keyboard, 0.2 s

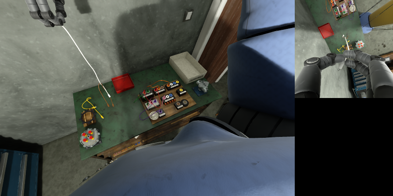R -322 208 458, -1 100 0, 0 0 -100, 0, tips 0 -8 159, 15 7 156, -15 13 161. Base. Head -24 58. Camera 1744, 0 85 53, 100 0 0

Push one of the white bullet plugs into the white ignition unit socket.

> a7 r42 w9
